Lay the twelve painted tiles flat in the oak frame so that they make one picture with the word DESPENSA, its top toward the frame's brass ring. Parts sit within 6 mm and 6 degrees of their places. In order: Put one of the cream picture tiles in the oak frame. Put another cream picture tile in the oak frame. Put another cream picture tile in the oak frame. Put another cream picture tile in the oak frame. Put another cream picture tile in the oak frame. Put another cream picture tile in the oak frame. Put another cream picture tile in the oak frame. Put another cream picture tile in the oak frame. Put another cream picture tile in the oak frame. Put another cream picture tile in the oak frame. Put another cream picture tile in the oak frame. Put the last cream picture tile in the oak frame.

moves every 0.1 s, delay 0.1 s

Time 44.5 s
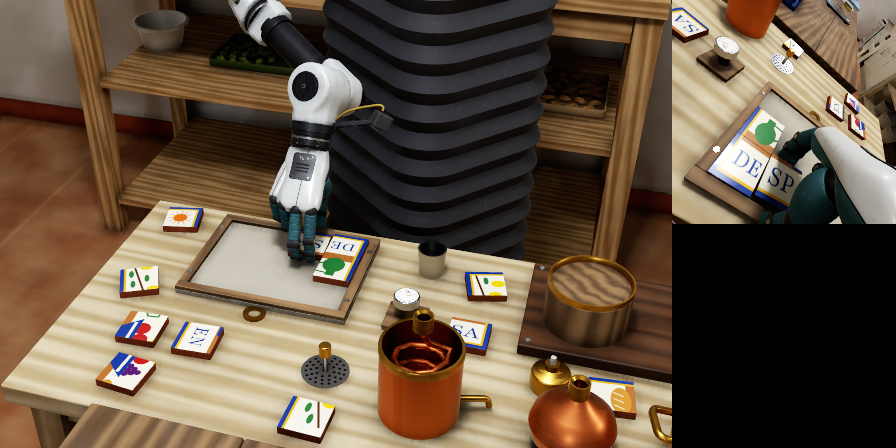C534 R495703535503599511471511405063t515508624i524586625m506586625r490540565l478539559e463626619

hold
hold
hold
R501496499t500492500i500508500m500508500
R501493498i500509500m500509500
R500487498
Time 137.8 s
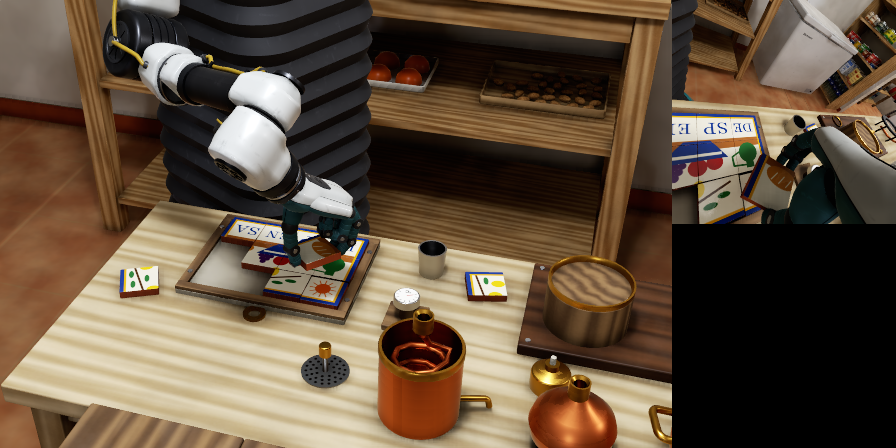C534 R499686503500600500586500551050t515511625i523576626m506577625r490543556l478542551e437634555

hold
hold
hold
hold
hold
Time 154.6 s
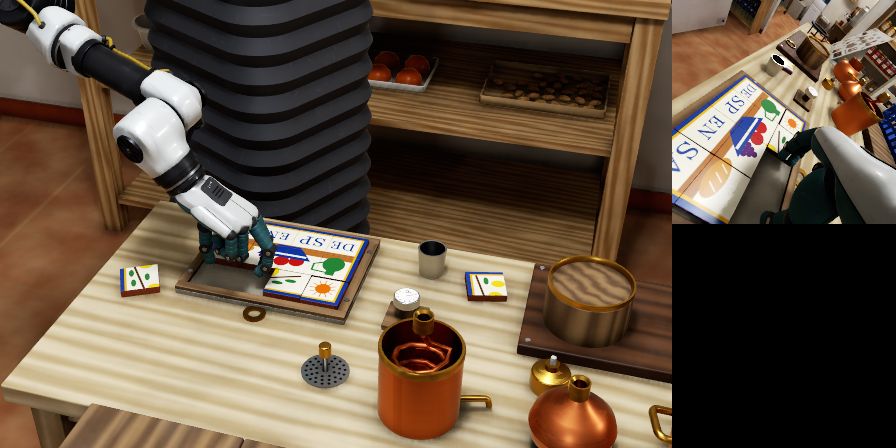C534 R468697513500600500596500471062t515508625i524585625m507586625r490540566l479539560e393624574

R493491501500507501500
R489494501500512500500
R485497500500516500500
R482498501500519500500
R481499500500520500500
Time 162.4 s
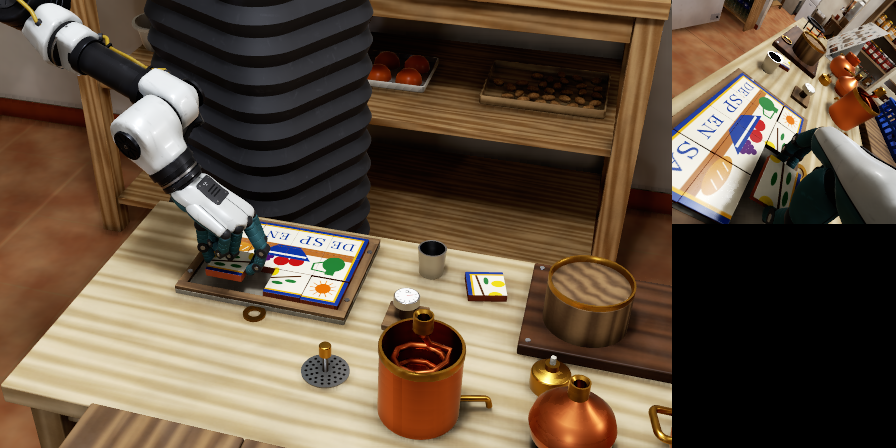C534 R467698513500600500595500469050t515513624i524579625m507579625r490542556l478542551e392623574

hold
hold
hold
R500499501
R499500501499501500500
R499502501t502512499r500501500
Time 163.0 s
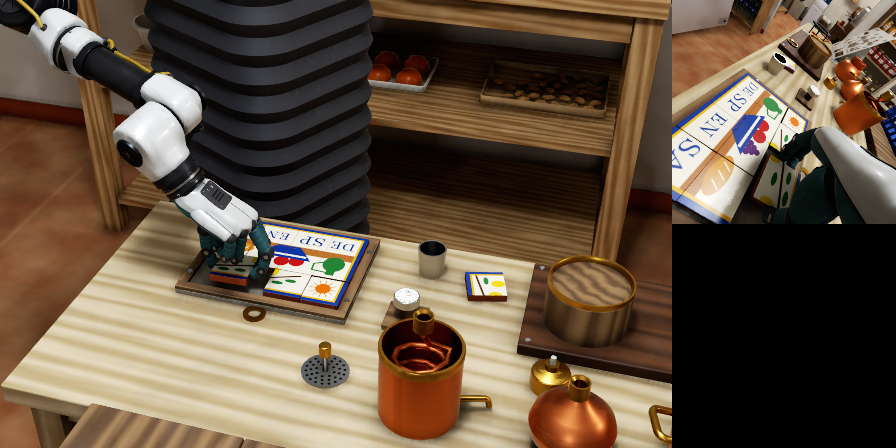C534 R468699513500600500596500471050t515513624i524579625m507579625r490542556l478542551e394624574

R500503501500501500500
R501504501
R501503502
R501503502
R501504501
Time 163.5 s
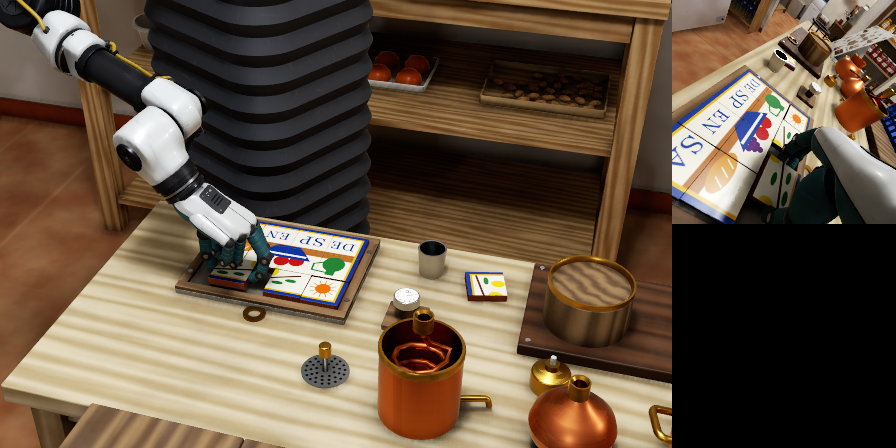C534 R467702514500600500595500470051t516513624i524579625m507579625r490543556l478542551e395625575

R502504500
R501503500
R501501500
hold
hold
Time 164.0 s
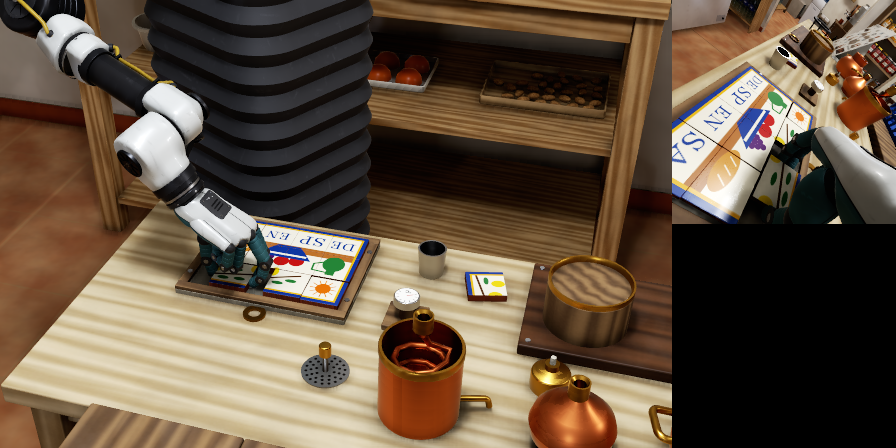C534 R467704514500600500595500470051t516513624i524579625m507579625r490543556l478542551e396627576

R501499501
hold
Rt500509499i499495500m499496500
R500499501t500503500i500498500m500499500
Rt500499500i500501500m500501500
R499499501t500497500i500503500m500503500
R499498501499500499500t500495500i500505500m500505500
R499497501498500496500t500495500i500506500m500505500r500498503l500498504
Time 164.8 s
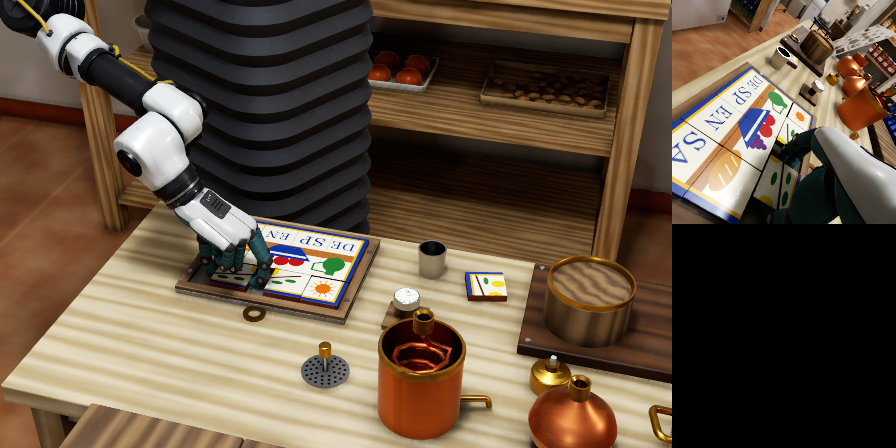C534 R467704514500600500595500470054t516512624i524581625m507581625r490543556l478542551e396627576

R499495501497500492500t500497500i500503500m500503500r500497504l500499503
R498494501497499490500r500499505l501498506
R499494501497499489500r500499503l500499503
R502496500
R506498499r500500502l500500502
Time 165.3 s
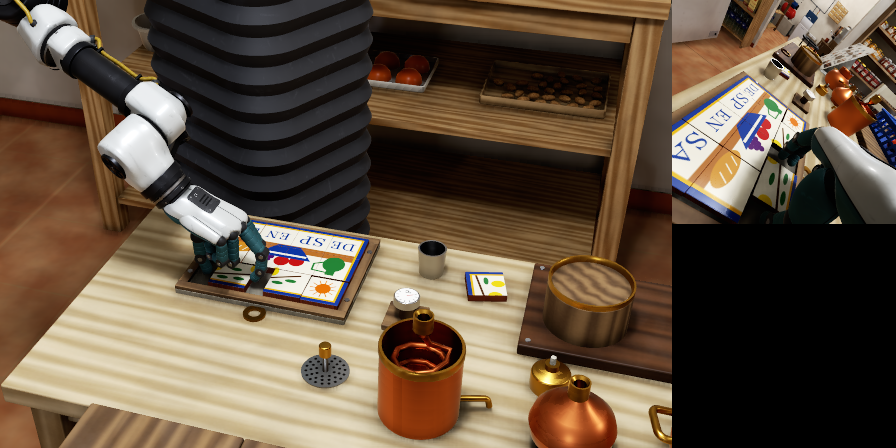C534 R466702514513599496595486472063t516508624i524585625m507585625r490541561l479540556e390621575

R512499497r500500502
R515499496500500500500r500500502
R517499496t499501500r500500502l500500502
R516499496r500500502
R512498497r500500502l501500501
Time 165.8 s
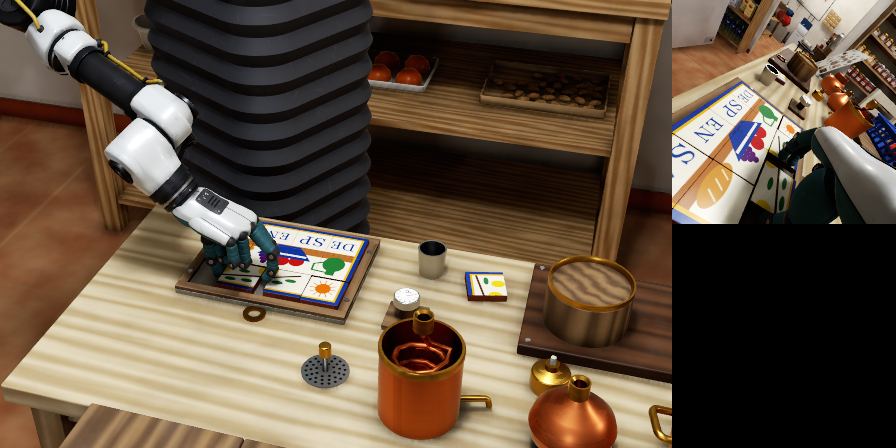C534 R471702513516599495594484472063t515507624i524585625m507585625r490540564l478540558e394625576

R508498498t500501500
hold
hold
hold
R501497500
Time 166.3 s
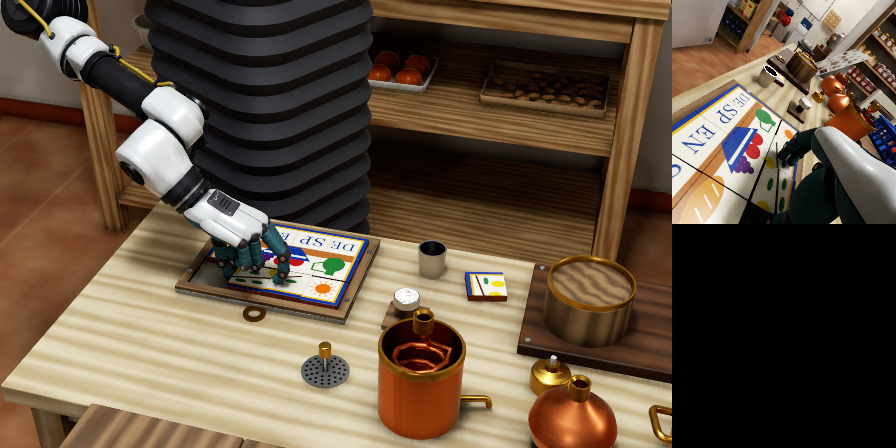C534 R475702512516599495594484472063t515507624i524585625m507585625r490540566l479540559e397628576

R503493500
R511486500500499501500t501502500
R522481500500498501500
R539480499501496502500
R553482498501495503500
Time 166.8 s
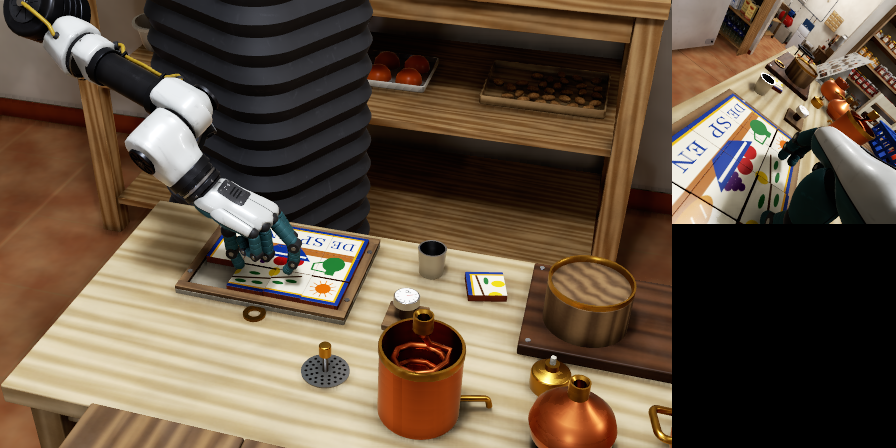C534 R480696512515599496595485473062t515509624i524585625m507585625r490540566l479540559e398628575

R565488497501495503500t500499500
R569494497501494504500
R571498498501494504500
R571498498500493504500
R569499499500494504500
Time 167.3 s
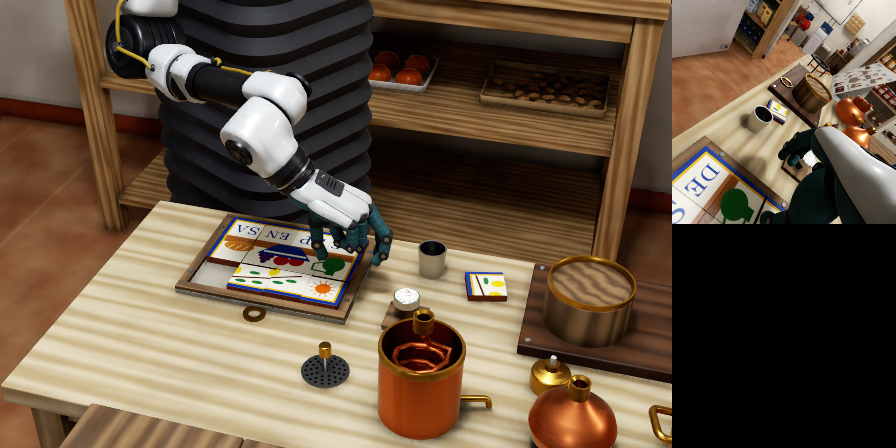C534 R512693510509600499598491483062t515508624i524585625m507585625r490540566l479540559e432643577

R568498499500494504500
R566499500500494504500
R563501500500494503500
R555505501500495503500
R547510502500496502500
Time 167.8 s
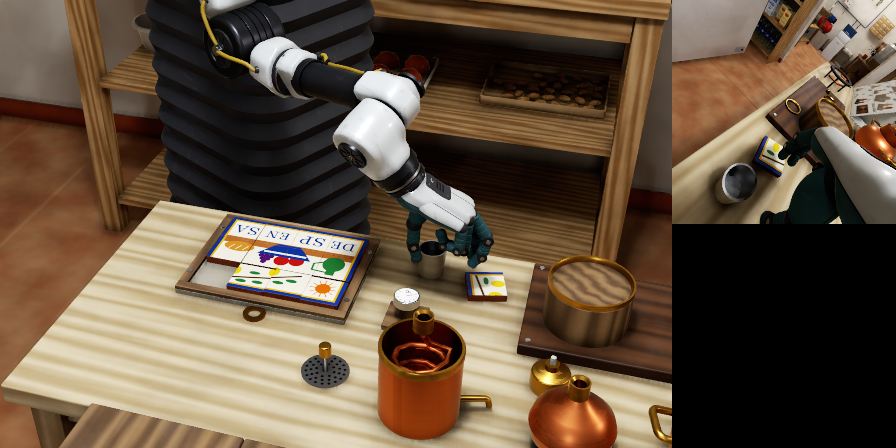C534 R545694510503600500600497493062t515508624i524585625m507585625r490540566l479540559e470639573

R534514502500497502500
R522515501499498501500
R511512501
R504507502
R500502502500500500500
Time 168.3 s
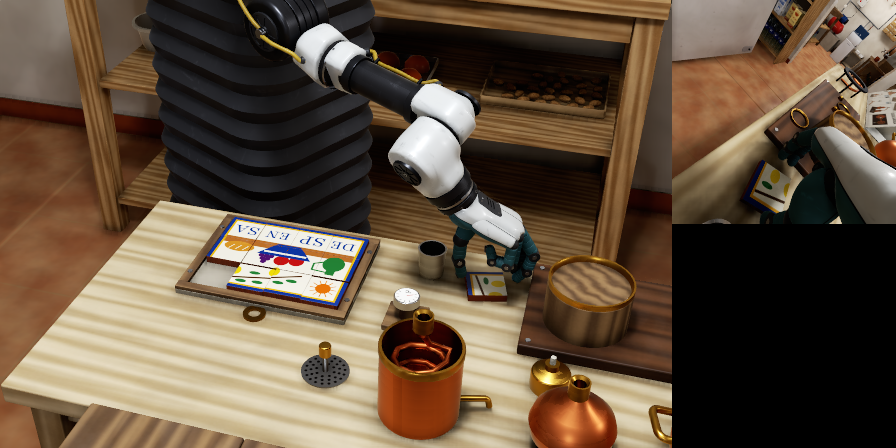C534 R558701510500600500600500498062t515508624i524585625m507585625r490540566l479540559e486629567

R500499501
hold
hold
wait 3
R499498502
hold
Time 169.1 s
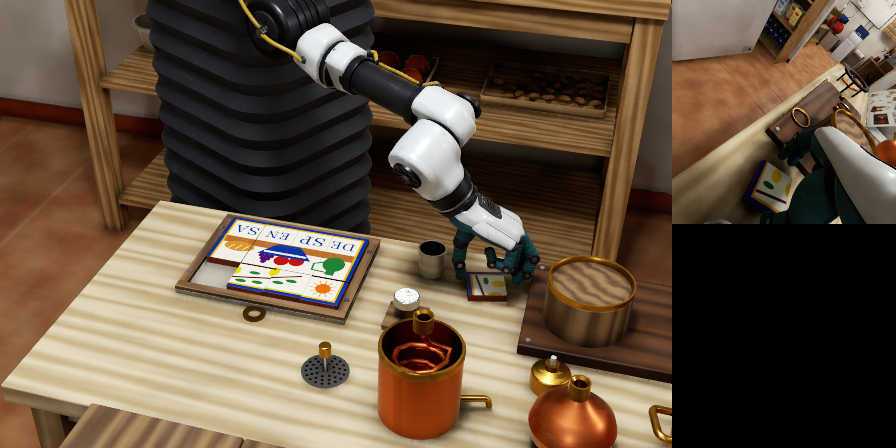C534 R558701510500600500600500498062t515508624i524585625m507585625r490540566l479540559e487629566

hold
hold
R500499501
R499500501
R497502501
R497504501
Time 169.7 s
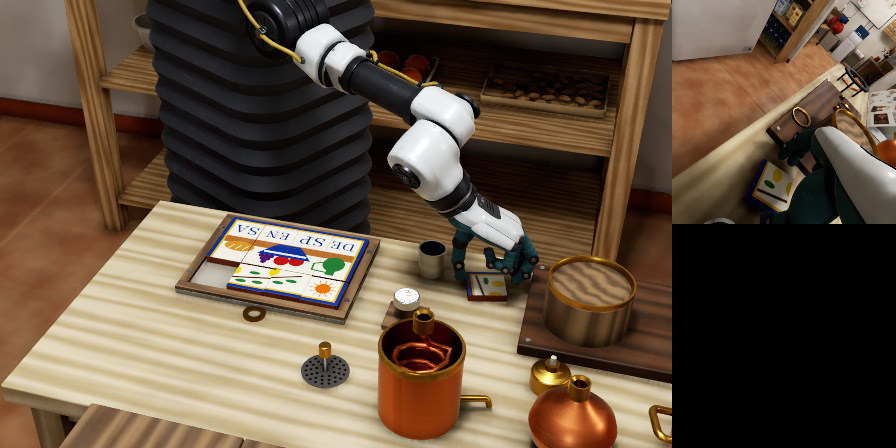C534 R558701510500600500600500498062t515508624i524585625m507585625r490540566l479540559e486629567

R499505501
R501504501
R501503501
R500503501
R499503501
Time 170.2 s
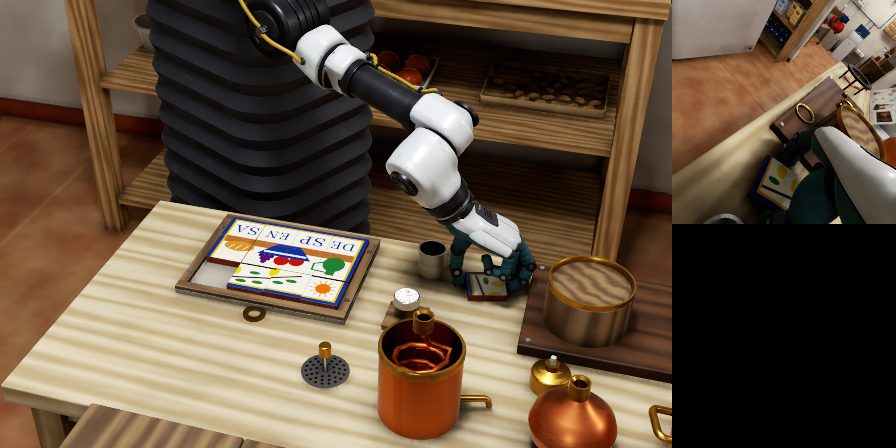C534 R558704510500600500600500498062t515508624i524585625m507585625r490540566l479540559e487628566

hold
hold
hold
R501499502t500505500i500495500m500495500
R502500502
Rt500505500i500495500m500495500
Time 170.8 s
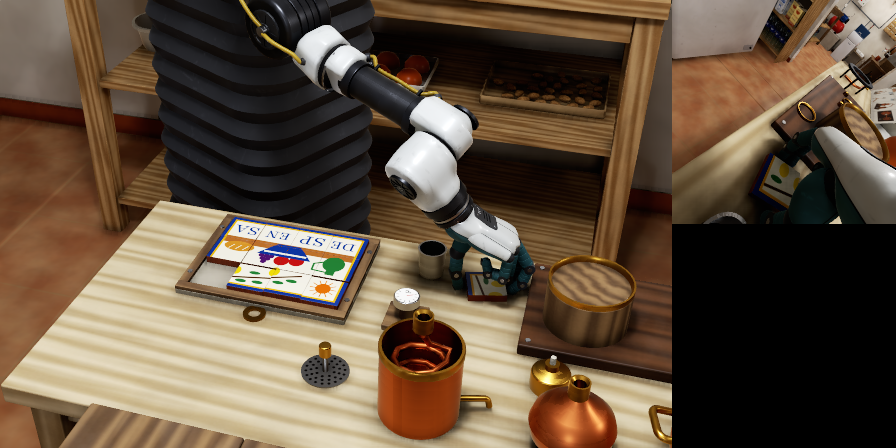C534 R558706510500600500600500498058t515510624i524583626m507583625r490540566l479540559e487628565

Rt500504500i500495500m500495500
Rt500499500i500495500m500495500
Rt500501500i500499500m500499500
Rt500506500i499499500m500499500r500500499
Rt500513499i499498499m500498499r500500497l500500497
Rt500514499i499496499m500496499
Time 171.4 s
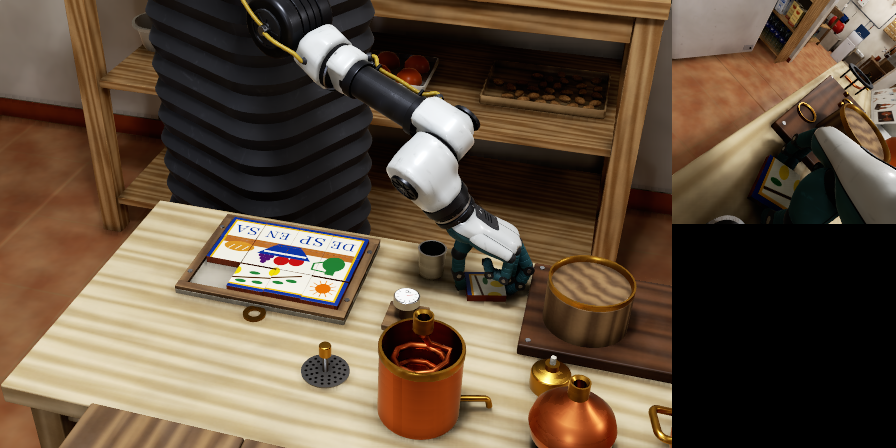C534 R558706510500600500600500498053t515511624i524579626m507579625r490540566l479540559e487627565

R501498501t501512499i500495499r500500497
R501495501t501512499i500493500m500493499r500500497l501500498
R501491501l501501498
R500482501r500500497l500501498
R498473501499499500500
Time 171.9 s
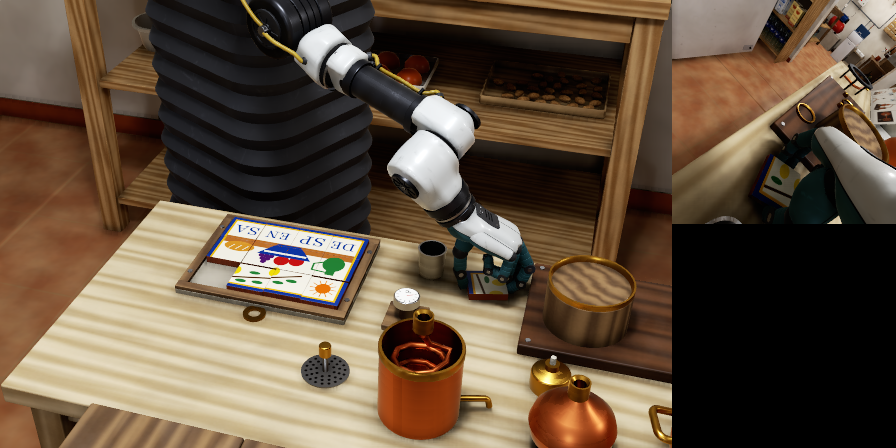C534 R558705510500600500600500498050t515513625i524579626m507579625r490540561l479540555e487628565

R491467502499497500500m499494499r500501497l500500498
R482467501500493501500
R466474501500487502500l500501498
R453482501500482503500r499501498l500501498
R439491502500477504500
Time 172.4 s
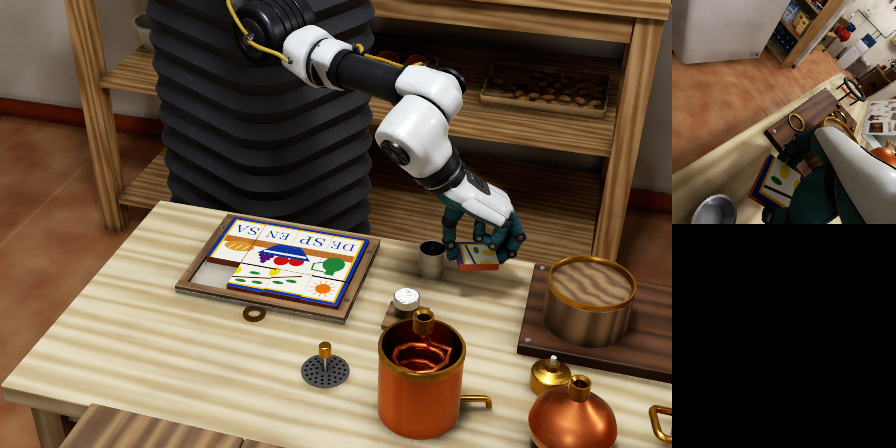C534 R551691510499600499600501507050t515513625i524579626m506579625r491541558l479541553e480633568

R434496501500475504500
R430499502500473504500r500502499
R429499502499473503500
R429499502499473503500
R429499502499473503500
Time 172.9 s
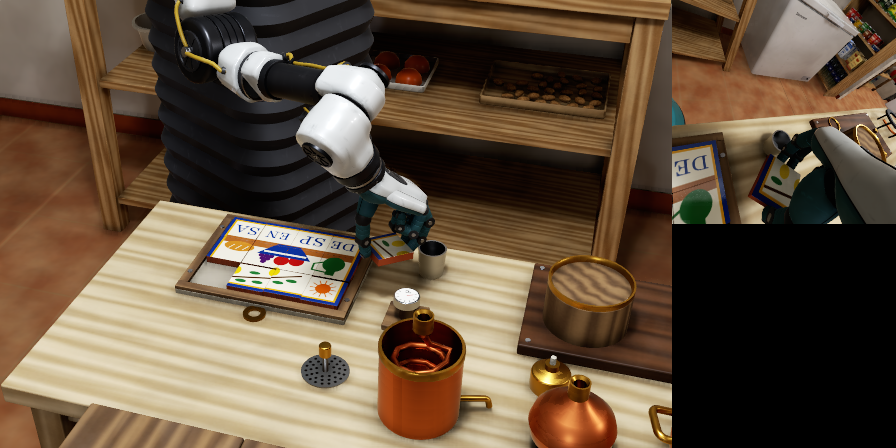C534 R519689510494600496588507547050t515513625i524579626m506579625r490543556l478542551e458638563

R428499502499473504500
R429501503498474503500
R429506502498474503500
R429511502498474503500
R436516502498476502500
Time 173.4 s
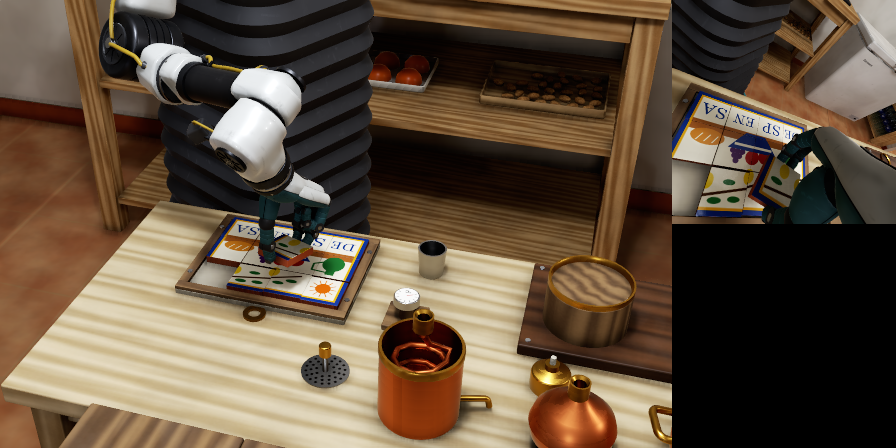C534 R483690511493599489558513581050t515513625i524579626m506579625r490543556l478542551e432636559

R446519502498479501500
R462515502498485501500
R477508501499491501500
R491502501499496501500
hold
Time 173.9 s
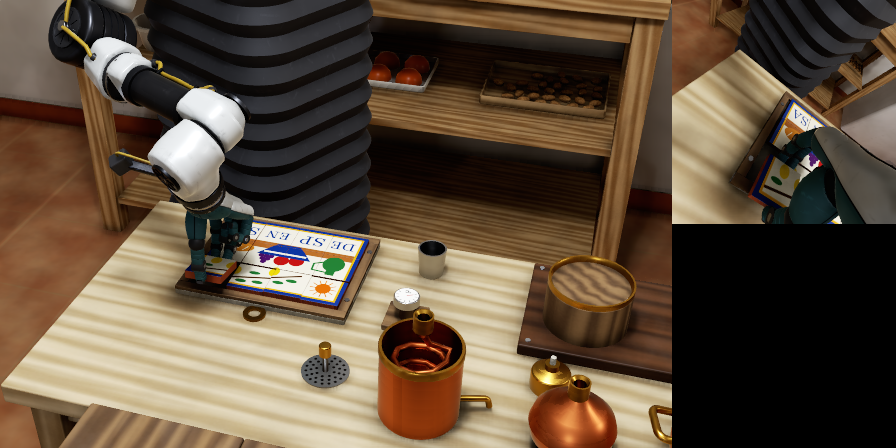C534 R459698511495599484529517594050t515513625i524579626m506579625r490543556l478542551e417632560

hold
hold
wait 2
R501499500
hold
hold
